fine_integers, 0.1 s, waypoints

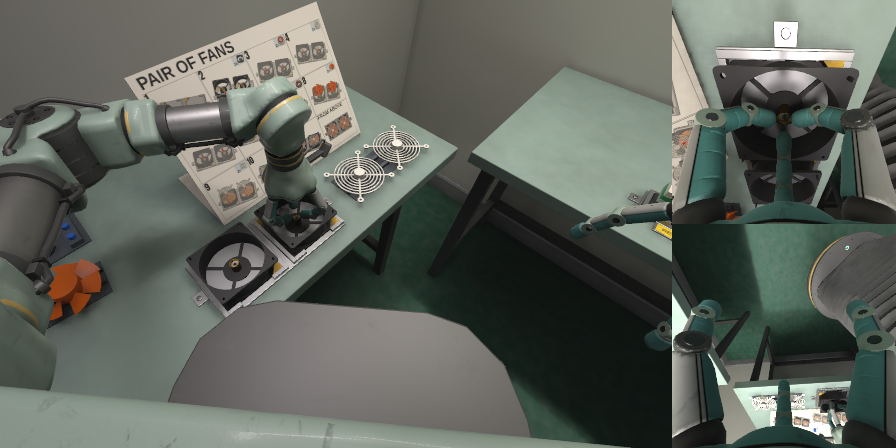R 297 -356 195, 0 0 -100, -24 97 0, 142, tips 0 -82 147, 71 41 147, -71 41 147. L 469 118 36, 0 0 -100, -16 -99 0, 21, tips 0 18 133, 16 -9 132, -17 -9 132. Base. Camera 97 5 543, 57 5 -82, 8 -100 0
29736,-35634,19486,-3735,31170,0,14210,0,-8183,14668,7069,4080,14674,-7070,4080,14674,46888,11787,3568,-31317,2488,14,2119,0,1818,13253,1626,-894,13221,-1653,-947,13247,0,0,0

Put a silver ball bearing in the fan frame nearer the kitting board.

29736,-35677,19473,-3723,31157,-78,14210,0,-8180,14669,7068,4079,14675,-7068,4079,14675,46753,12180,8149,-31403,2382,53,2045,0,1809,13252,1621,-837,13219,-1590,-879,13251,8,-4,-1
